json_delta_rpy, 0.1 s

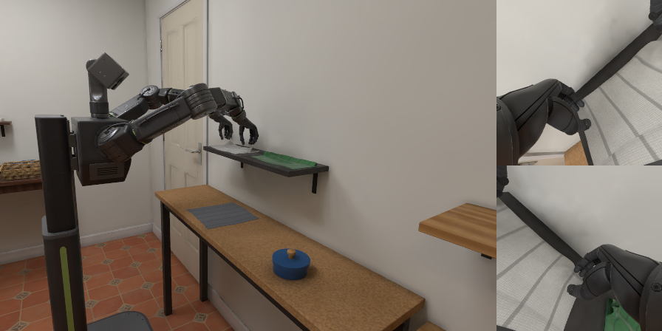R 620 -176 355, 1 0 -100, 100 -1 1, 23, tips 13 21 105, 17 57 105, 4 57 105, -11 58 102, -23 59 92. L 620 15 355, 1 0 -100, -100 1 -1, 23, tips 13 -21 105, 17 -57 105, 3 -57 105, -11 -57 102, -24 -59 92. Base. Camera -125 -1242 519, 57 80 -20, 82 -57 3

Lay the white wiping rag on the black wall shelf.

{"right": {"position": {"x": -2.9, "y": 0.1, "z": -5.1}}, "left": {"position": {"x": -3.6, "y": 0.7, "z": -4.0}}}
